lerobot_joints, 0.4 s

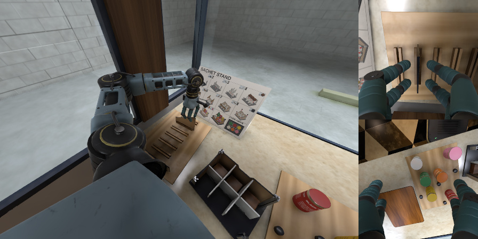R joints 9 121 16 117 -50 96 121, 342 -328 334, 0 0 -100, 0 100 0, 112, tips 19 -66 131, 19 66 131, -19 66 131, -19 -66 131. L joints 71 83 -73 104 -92 89 -140, 423 427 112, -1 0 -100, -94 -33 1, 25, tips 19 21 131, 19 -20 131, -19 -20 131, -19 21 131. Torso joints 625. Base. Head 55 45. Camera 99 67 567, 40 58 -71, 82 -57 0
{"right_j1.pos": 9.4, "right_j2.pos": 121.4, "right_j3.pos": 15.5, "right_j4.pos": 117.3, "right_j5.pos": -50.4, "right_j6.pos": 96.0, "right_j7.pos": 121.2, "right_grip.pos": 100, "right_thumb_x.pos": 18.6, "right_thumb_y.pos": -65.9, "right_thumb_z.pos": 131.2, "right_index_x.pos": 18.6, "right_index_y.pos": 65.7, "right_index_z.pos": 131.2, "right_middle_x.pos": -18.6, "right_middle_y.pos": 65.7, "right_middle_z.pos": 131.2, "right_ring_x.pos": -18.6, "right_ring_y.pos": -65.7, "right_ring_z.pos": 131.2, "left_j1.pos": 71.3, "left_j2.pos": 83.2, "left_j3.pos": -73.4, "left_j4.pos": 103.7, "left_j5.pos": -92.4, "left_j6.pos": 89.1, "left_j7.pos": -140.5, "left_grip.pos": 22, "left_thumb_x.pos": 18.6, "left_thumb_y.pos": 21.1, "left_thumb_z.pos": 131.4, "left_index_x.pos": 18.6, "left_index_y.pos": -20.0, "left_index_z.pos": 131.0, "left_middle_x.pos": -18.6, "left_middle_y.pos": -20.4, "left_middle_z.pos": 131.3, "left_ring_x.pos": -18.6, "left_ring_y.pos": 20.5, "left_ring_z.pos": 131.0, "t1.pos": 624.8, "forward.pos": 0.0, "left.pos": 0.0, "turn_left.pos": 0.0, "pan.pos": 55.0, "tilt.pos": 45.0}

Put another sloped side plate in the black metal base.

{"right_j1.pos": 9.5, "right_j2.pos": 121.4, "right_j3.pos": 15.5, "right_j4.pos": 117.4, "right_j5.pos": -50.4, "right_j6.pos": 96.0, "right_j7.pos": 121.2, "right_grip.pos": 100, "right_thumb_x.pos": 18.6, "right_thumb_y.pos": -65.8, "right_thumb_z.pos": 131.2, "right_index_x.pos": 18.6, "right_index_y.pos": 65.7, "right_index_z.pos": 131.2, "right_middle_x.pos": -18.6, "right_middle_y.pos": 65.7, "right_middle_z.pos": 131.2, "right_ring_x.pos": -18.6, "right_ring_y.pos": -65.7, "right_ring_z.pos": 131.2, "left_j1.pos": 68.9, "left_j2.pos": 82.8, "left_j3.pos": -74.8, "left_j4.pos": 103.1, "left_j5.pos": -93.6, "left_j6.pos": 85.5, "left_j7.pos": -140.5, "left_grip.pos": 8, "left_thumb_x.pos": 18.6, "left_thumb_y.pos": 11.3, "left_thumb_z.pos": 131.3, "left_index_x.pos": 18.6, "left_index_y.pos": -12.3, "left_index_z.pos": 131.0, "left_middle_x.pos": -18.6, "left_middle_y.pos": -12.7, "left_middle_z.pos": 131.3, "left_ring_x.pos": -18.6, "left_ring_y.pos": 12.8, "left_ring_z.pos": 131.0, "t1.pos": 624.8, "forward.pos": 0.0, "left.pos": -0.1, "turn_left.pos": 0.0, "pan.pos": 55.0, "tilt.pos": 45.0}
